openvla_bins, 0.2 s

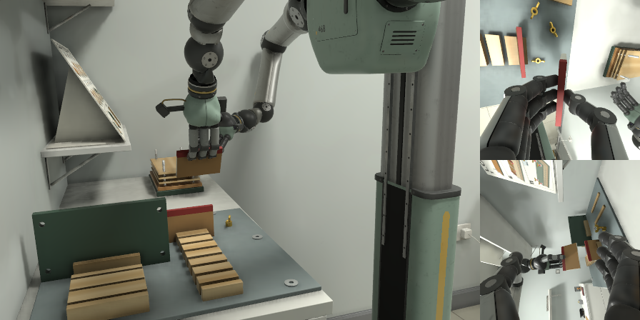R -107 -80 1217, -54 21 -82, 5 97 22, 111, tips 0 -66 145, 23 63 147, 0 63 147, -23 62 147. L -92 -21 957, -9 81 58, -29 -58 76, 3, tips 0 11 144, 23 -10 146, 0 -9 146, -23 -9 146. Base. Camera 1236, -3 -98 -21

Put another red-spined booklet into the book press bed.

127 129 97 129 104 100 255 128 122 126 128 133 128 128 132 128 128 134 128 126 122 142 148 126 135 0 128 128 128 128 128 128 128 128 128 128 128 128 128 128 128
